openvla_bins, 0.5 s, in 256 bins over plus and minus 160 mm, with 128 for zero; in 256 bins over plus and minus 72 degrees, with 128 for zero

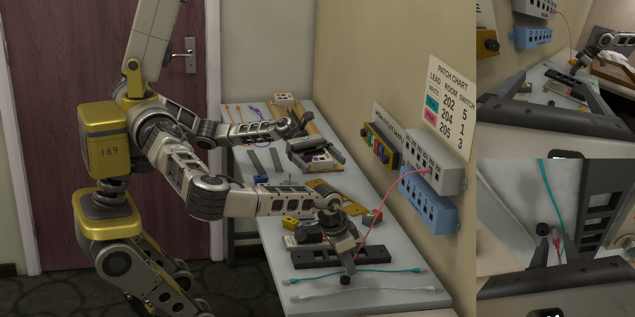R 270 263 1577, 33 81 49, -23 -43 87, 29. L 242 15 1814, 44 51 -74, -89 19 -40, 110. Base. Camera 939, 0 -91 -42

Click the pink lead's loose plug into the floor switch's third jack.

128 128 128 128 128 129 55 128 128 128 128 128 128 255 128 128 128
